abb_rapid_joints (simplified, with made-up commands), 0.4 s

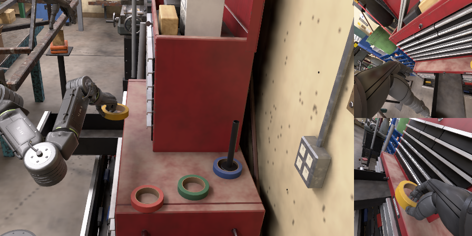R joints 133 108 -115 143 71 -69 44, 386 -330 294, 17 14 -97, 98 -4 17, 12, tips 13 27 103, 20 52 105, 5 53 104, -8 36 47, -18 35 43. L joints 164 2 -116 81 132 -77 65, 405 -73 567, 0 0 -100, -100 0 0, 81, tips 13 10 103, 18 -89 104, 3 -90 105, -11 -90 102, -24 -88 86. Torso joints 732. Camera -353 -1263 955, 68 54 -50, 65 -76 5
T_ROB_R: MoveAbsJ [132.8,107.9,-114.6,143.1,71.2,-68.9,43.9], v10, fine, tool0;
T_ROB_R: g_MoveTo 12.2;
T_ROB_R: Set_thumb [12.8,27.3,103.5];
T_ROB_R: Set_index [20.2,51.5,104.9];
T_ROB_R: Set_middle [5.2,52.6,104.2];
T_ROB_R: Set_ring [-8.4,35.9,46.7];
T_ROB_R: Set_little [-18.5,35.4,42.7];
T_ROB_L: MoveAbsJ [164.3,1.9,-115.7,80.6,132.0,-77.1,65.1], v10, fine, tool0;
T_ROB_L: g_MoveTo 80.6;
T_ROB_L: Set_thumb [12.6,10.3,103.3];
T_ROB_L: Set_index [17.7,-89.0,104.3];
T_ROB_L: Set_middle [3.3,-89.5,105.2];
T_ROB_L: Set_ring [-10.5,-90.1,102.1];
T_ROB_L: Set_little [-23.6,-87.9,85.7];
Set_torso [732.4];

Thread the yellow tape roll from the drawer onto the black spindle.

T_ROB_R: MoveAbsJ [129.8,127.8,-99.3,132.9,86.0,-66.5,11.6], v300, fine, tool0;
T_ROB_R: g_MoveTo 0.0;
T_ROB_R: Set_thumb [14.7,42.2,98.4];
T_ROB_R: Set_index [18.9,43.0,102.1];
T_ROB_R: Set_middle [5.3,46.3,101.6];
T_ROB_R: Set_ring [-8.7,35.6,46.8];
T_ROB_R: Set_little [-18.2,35.5,42.8];
T_ROB_L: MoveAbsJ [164.2,1.8,-115.8,80.5,131.9,-77.1,65.0], v10, fine, tool0;
